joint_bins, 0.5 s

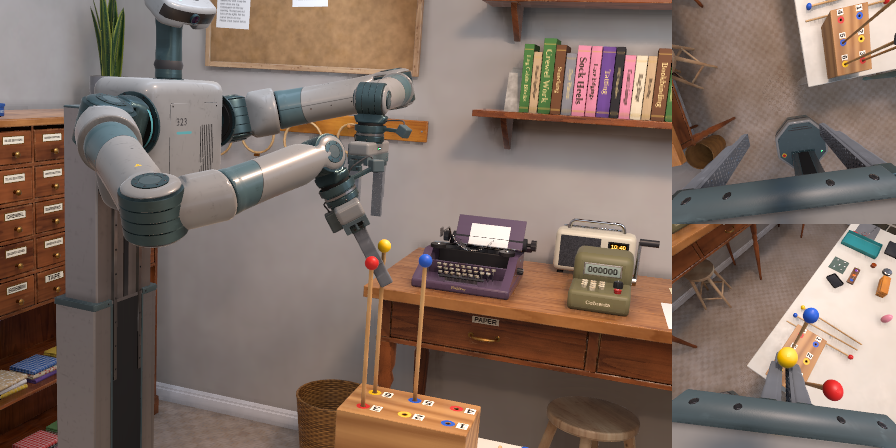R joints 71 42 -68 115 -118 81 -140, 659 -150 339, 44 23 -87, 47 -88 0, 7. L joints 106 33 -97 118 -78 85 -97, 509 118 404, 0 0 -100, 0 -100 0, 128. Torso joints 850. Camera 1140 -1491 705, -39 90 -19, 91 41 5

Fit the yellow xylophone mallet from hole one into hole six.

125 128 127 127 125 125 127 0 128 128 128 128 128 128 128 255 128
